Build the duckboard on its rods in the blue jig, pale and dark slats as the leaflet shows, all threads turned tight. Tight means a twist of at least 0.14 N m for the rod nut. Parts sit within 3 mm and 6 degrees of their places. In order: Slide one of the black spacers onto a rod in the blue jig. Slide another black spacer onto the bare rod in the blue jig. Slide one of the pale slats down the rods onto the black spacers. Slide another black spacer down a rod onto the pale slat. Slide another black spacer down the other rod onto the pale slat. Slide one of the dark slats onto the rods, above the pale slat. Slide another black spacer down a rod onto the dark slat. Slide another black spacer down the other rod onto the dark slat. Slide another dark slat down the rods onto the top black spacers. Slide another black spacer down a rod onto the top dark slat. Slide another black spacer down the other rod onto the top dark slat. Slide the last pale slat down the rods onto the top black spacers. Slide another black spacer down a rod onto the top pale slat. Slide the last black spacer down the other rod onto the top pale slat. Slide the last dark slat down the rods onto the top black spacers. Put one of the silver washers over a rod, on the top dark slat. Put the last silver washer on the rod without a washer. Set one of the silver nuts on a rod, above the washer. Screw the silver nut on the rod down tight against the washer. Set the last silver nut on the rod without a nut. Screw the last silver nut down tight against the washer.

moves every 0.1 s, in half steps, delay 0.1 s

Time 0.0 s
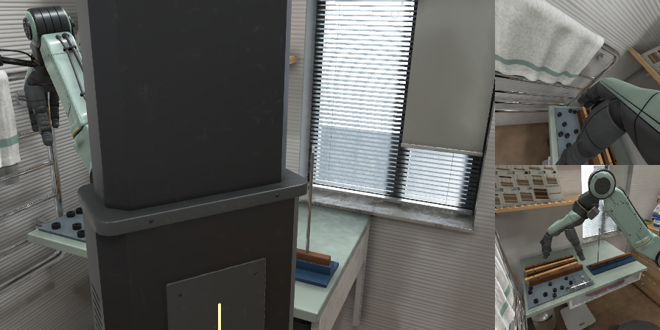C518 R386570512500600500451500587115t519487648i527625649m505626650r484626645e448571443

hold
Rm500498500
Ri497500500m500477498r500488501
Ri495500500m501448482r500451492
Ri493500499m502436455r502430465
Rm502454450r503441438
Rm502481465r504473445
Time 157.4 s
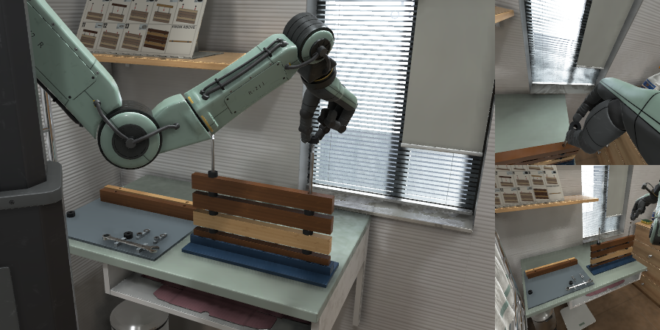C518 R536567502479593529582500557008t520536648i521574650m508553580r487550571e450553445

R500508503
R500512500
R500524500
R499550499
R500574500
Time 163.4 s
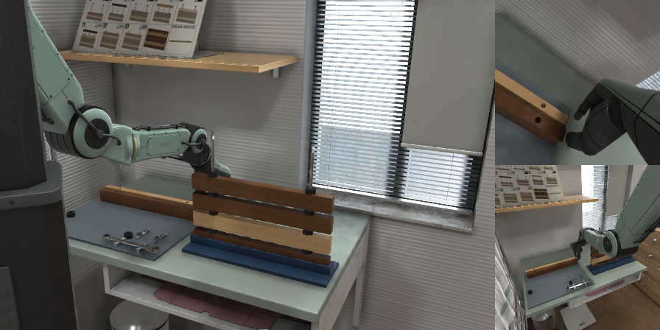C518 R472640573500600500546500589015t520532648i520580650m508552589r487548580e419559474

R477502510
R477500510
R477500510
R478500509
hold
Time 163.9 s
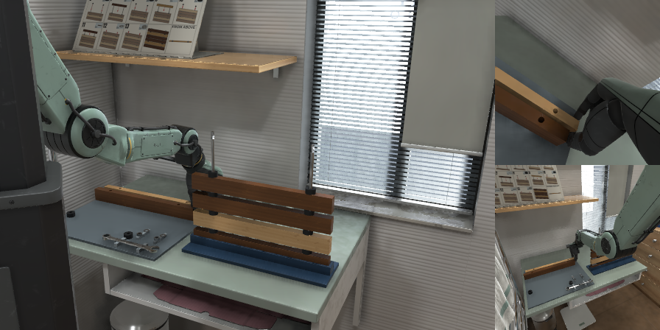C518 R467641576500600500546500589015t519532648i520580650m508552589r487548580e417559475

R500498500
R504500499
R503500500
hold
Rt500501500i500497499
Rt500505500i501493500
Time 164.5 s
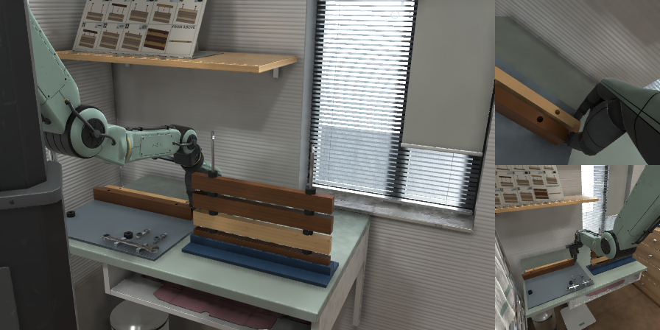C518 R467641576500600500546500589015t520532648i520580650m508552589r487548580e417559475

Ri501494500
Rt500504500i501495500
Rt500504500i501494500
Rt500504500i500499500
Rt500503499i500496498
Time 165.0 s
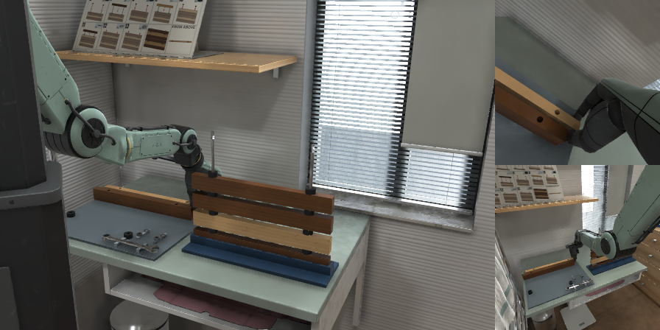C518 R467640576500600500546500589007t520537649i521573651m508552590r487548580e417559475

Rt500509497i501490496m500500497r500500497
Rt501515495i502483494m500499496r500500496
Rt502517495i503483494
Rm500500496r500500496
Rm500500496
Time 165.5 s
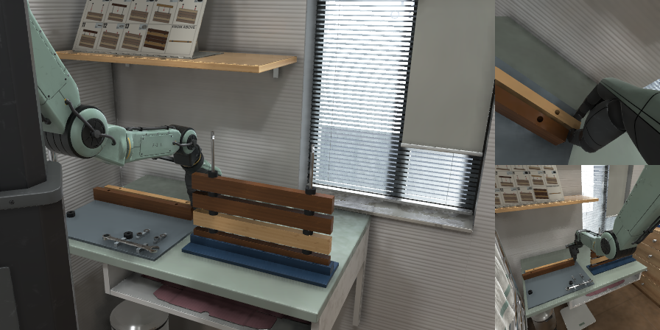C518 R467641576500600500546500589004t520538648i521572650m508552585r487548576e417559475

Rm500500496r500500497
Rm500500496r500501497
hold
Rm500500496r500501497
hold
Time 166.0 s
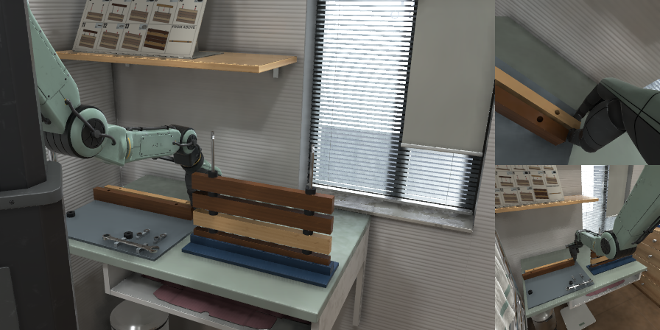C518 R467641576500600500546500589004t520538648i521572650m508552580r487549571e417559475

Rm500501497r500501497
R504496507
R506496516500498500500
R508496520500496500500m500501499r499502499
R509500519500494500500
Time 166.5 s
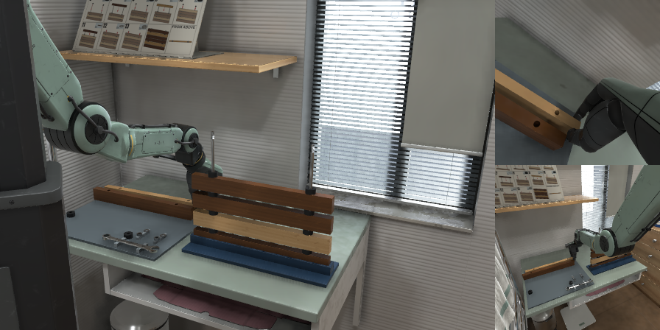C518 R468640579500600500544500590005t520538648i522572650m508553576r486551568e419557478

R509500519500492500500
R507502513500490500500t501512496i502488496
R504500507t500504499i500496499
Rt500499500i500501500r500499500
hold
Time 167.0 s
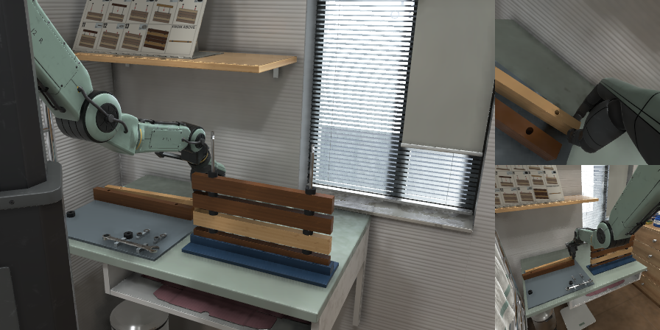C518 R469640582500600500539500592006t520537648i521572650m508554576r486552567e422553482

Rt500499500
Ri500501500
Rt500497500i500502500
Ri499503500
Rm500499502r500500501
Ri499502500m500499506r501498506
Ri500502500m500499505r501497508
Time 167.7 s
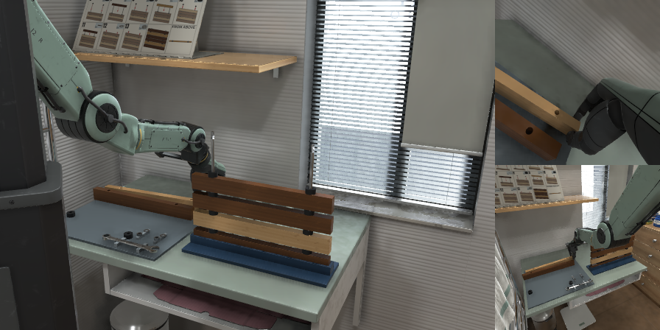C518 R469640582500600500539500592012t519534648i521577650m508553578r486551569e422553482

Rm500499508r501497508
Ri500501500m499500505r500499506
Rm499501505r500500504
Rm500500503
R500496500m500500503
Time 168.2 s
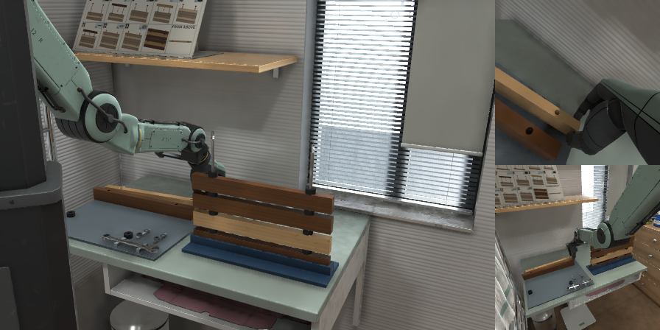C518 R469640582500600500539500592013t519533648i521579650m508552587r487548579e422553482

R500474500m500500503r500500501
R496450501t500501500i500498500
R479450506t500502500
R458464514499500501500t501507498i501492498m500500498r500501498
R434478525496500501500t500501500i500499500m500500501r500501500
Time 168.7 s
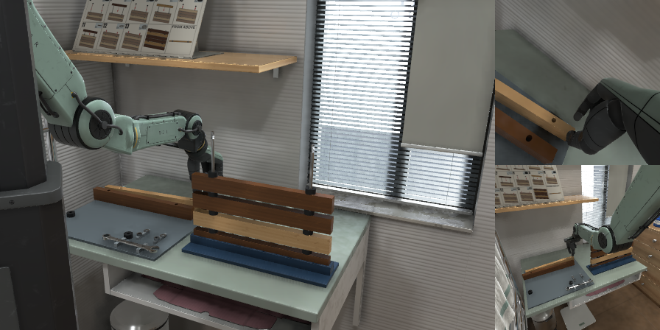C518 R466631583500600500539500592011t520535648i521577650m508552589r487548580e419556479

R415490535494500503500t500504499i500495499m500500499r500500499
R406500537494498503500t500508498i501491497m500500497r500500497
R406502537496498501500t500497501i500502501m500500501r500499501
R409504534497500503500t500496502m500500502r500500502
R414504533497500503500i499508502
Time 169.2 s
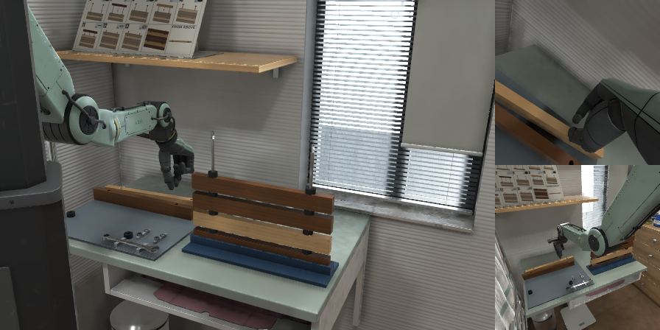C518 R440630593498600496539505592007t520537648i521574650m508552589r487548579e409555485

R431502525497500503500
R451502518
R477500510499500501500
R494500503
hold
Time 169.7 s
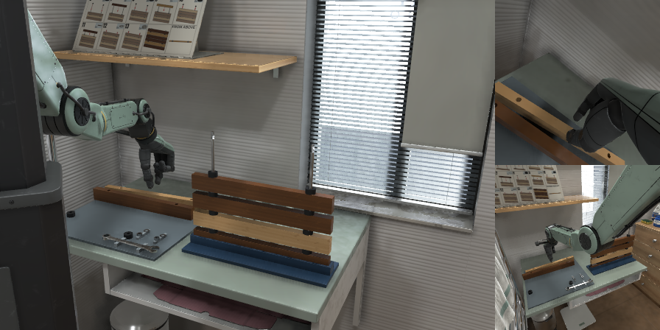C518 R429630598497600494539507592010t520536649i521577650m508552590r487549580e405553490

hold
R499516499
R500532497
R500534497
R500526500t500503500i500499500
